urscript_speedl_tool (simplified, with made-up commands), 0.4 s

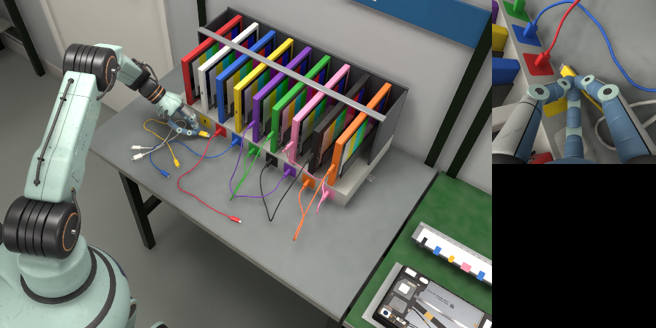R -170 1174 1059, 68 69 -26, -64 73 25, 0, tips 0 -6 148, 6 3 149, -6 3 149. Base. Camera 1205, -1 79 62, 100 1 0

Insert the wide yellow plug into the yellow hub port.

speedl(in_tool([0.000, -0.025, -0.023, 0.00, 0.00, 0.00]), a=5)
rq_move(247)
set_thumb([0.000, 0.000, 0.000])
set_index([0.000, 0.000, 0.000])
set_middle([0.000, 0.000, 0.000])
set_base([0.000, 0.000, 0.000])
